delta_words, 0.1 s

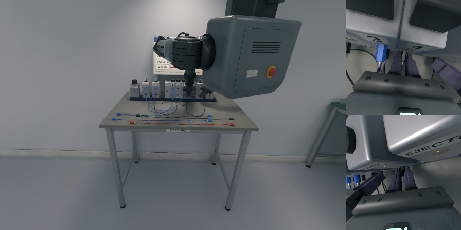R 241 434 1284, -39 77 50, 89 46 -1, 13. L 140 434 1286, 6 87 50, 100 -6 -2, 16. Base. Camera 504, 1 44 90, 100 -2 0

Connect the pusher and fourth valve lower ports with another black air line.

R right 1 tipaway 0 open 12 L near 1 tipaway 0 open 10 B500500500
